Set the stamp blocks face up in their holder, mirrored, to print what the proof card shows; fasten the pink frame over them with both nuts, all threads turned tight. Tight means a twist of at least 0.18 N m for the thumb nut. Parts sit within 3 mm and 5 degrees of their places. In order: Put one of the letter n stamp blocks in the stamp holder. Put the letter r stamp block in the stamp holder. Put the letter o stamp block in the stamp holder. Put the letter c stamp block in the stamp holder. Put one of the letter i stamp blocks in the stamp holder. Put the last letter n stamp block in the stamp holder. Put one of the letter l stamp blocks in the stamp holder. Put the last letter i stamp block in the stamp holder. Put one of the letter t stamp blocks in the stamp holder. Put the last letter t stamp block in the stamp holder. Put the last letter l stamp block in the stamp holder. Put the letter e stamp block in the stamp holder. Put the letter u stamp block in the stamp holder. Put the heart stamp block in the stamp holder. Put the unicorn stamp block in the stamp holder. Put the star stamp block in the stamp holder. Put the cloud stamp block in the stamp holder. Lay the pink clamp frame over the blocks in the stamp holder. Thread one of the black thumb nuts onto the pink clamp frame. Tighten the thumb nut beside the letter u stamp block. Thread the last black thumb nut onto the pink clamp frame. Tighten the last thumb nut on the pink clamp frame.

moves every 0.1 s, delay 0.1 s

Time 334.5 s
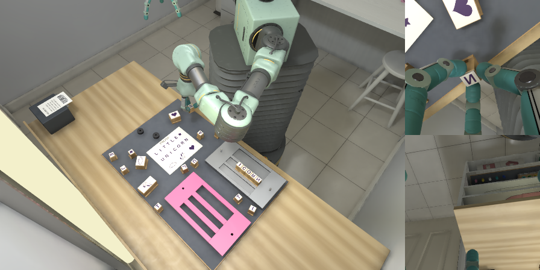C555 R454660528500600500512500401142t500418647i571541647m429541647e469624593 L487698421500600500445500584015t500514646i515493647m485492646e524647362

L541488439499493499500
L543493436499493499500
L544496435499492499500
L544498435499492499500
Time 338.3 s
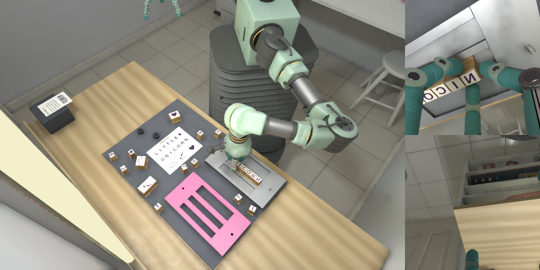C555 R454660528500600500512500401142t500418647i571541647m429541647e469624593 L525704366501600500427501568026t500520646i519490647m481490647e593657361

L483473501500501500500e474494492
L465475500500502500500
L442483499500503500500
L427490499500504500500
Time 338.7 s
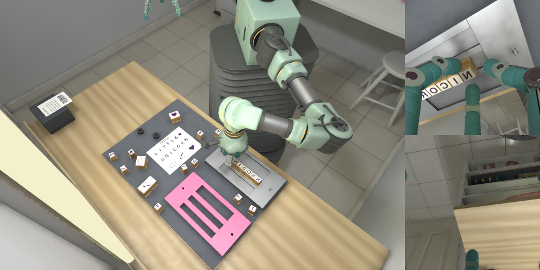C555 R454660528500600500512500401142t500418647i571541647m429541647e469624593 L516697365501600500428501569029t500522646i520489647m481489647e583654358

L418496499500504500500
L415497499500505501500
L414498499499505501500
L413498499499505501500
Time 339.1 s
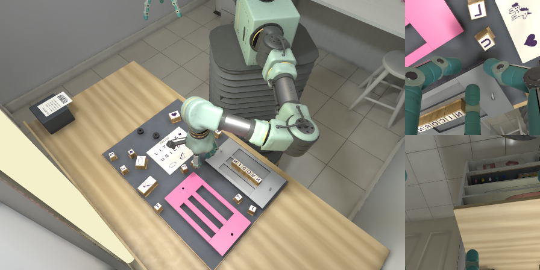C555 R454660528500600500512500401142t500418647i571541647m429541647e469624593 L488696364502600501431501573029t500522646i520489647m481489647e556650355

L415499500499504501500
L417499499500504501500
L421499499500504502500
L426500499500504502500
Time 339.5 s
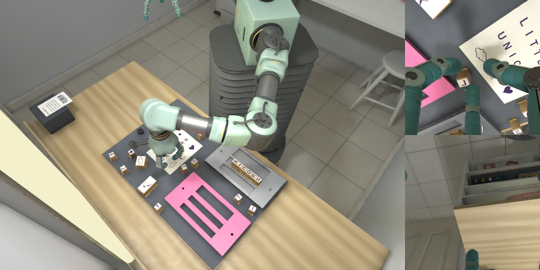C555 R454660528500600500512500401142t500418647i571541647m429541647e469624593 L460696363502600501435500576029t500522646i520489647m481489647e529648361

L432502499499504502500
L437503499499504501500
L443505499499503501500
L449507499499503501500
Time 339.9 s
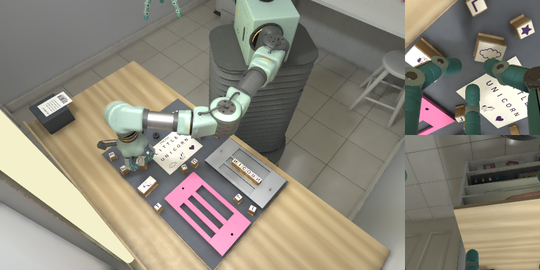C555 R454660528500600500512500401142t500418647i571541647m429541647e469624593 L438698363501600501438500579029t500522646i520489647m481489647e507646372

L461510499
L472512499499502501500
L485509499
L494504500
